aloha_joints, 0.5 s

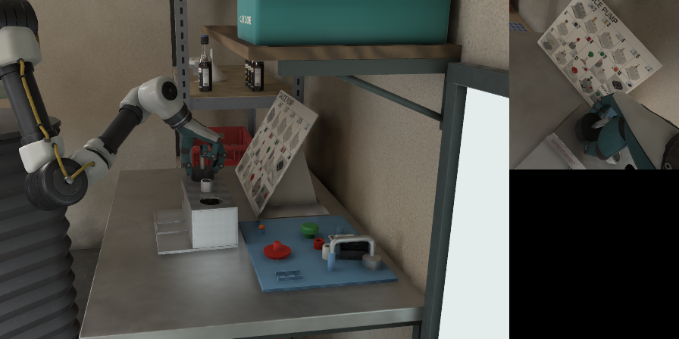R joints -4 22 128 5 -89 32, 395 -331 131, 0 0 -100, 93 -37 0, 49, tips 13 14 124, 24 77 125, 7 79 126, -10 41 58, -22 41 53. Torso joints 394. Base. Camera -487 -1278 517, 72 63 -29, 66 -75 0
[-0.070, 0.391, 2.235, 0.079, -1.555, 0.550, 0.52, 0.013, 0.014, 0.124, 0.024, 0.077, 0.125, 0.007, 0.079, 0.126, -0.010, 0.041, 0.058, -0.022, 0.041, 0.053, 0.394, 0.000, 0.000, 0.000]

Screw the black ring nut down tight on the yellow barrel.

[0.026, 0.167, 2.157, -0.267, -1.674, 0.657, 0.36, 0.017, 0.033, 0.121, 0.023, 0.066, 0.124, 0.006, 0.065, 0.122, -0.010, 0.042, 0.056, -0.021, 0.041, 0.052, 0.394, 0.000, 0.000, 0.000]
